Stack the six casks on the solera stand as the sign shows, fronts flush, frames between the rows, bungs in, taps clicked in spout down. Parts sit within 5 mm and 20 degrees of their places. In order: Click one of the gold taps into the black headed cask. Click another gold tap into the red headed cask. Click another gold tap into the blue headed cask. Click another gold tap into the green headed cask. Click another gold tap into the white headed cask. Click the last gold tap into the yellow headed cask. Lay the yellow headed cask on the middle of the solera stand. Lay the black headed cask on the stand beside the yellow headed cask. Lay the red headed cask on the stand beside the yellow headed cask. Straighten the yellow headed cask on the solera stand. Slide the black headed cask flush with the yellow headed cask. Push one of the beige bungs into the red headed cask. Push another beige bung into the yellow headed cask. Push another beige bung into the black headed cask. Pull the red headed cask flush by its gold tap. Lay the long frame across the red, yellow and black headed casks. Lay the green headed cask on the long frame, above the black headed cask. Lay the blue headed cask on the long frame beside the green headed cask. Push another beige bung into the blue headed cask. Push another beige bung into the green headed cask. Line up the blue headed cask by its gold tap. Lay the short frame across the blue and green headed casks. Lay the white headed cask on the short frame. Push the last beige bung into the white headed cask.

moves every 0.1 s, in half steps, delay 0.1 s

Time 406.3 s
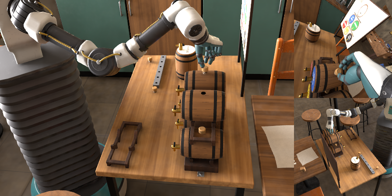C537 R541652500500600500568500573014t515532624i524560626m506562625r490540566l478539560e453635487

Rt500504500i500494500m500496500
Rt499504500i500494500m500496500
Rt499504500i500495499m500495500
Rt500504500m500495500
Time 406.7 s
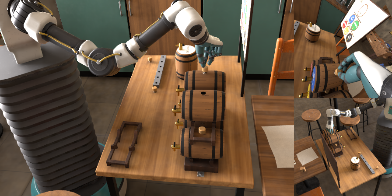C537 R541652500500600500568500573005t515536624i524554626m506558625r490540566l478539560e453635487

Rt500505500m500495500
Rt500505500m500495500
Rt500503499i499499500m500499499
Rt501508497i499496499m500497498r500501498l501501498
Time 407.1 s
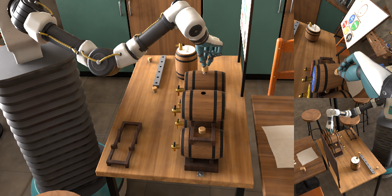C537 R541652500500600500568500573000t515541625i524551625m506552625r490540566l478539560e453635487

Rt501513495i498493498m499494497r500500497
Rt501512496m499495498l501501497
Rt501503499i499498499m500499500r500500497l501500497
R496500502r500500497
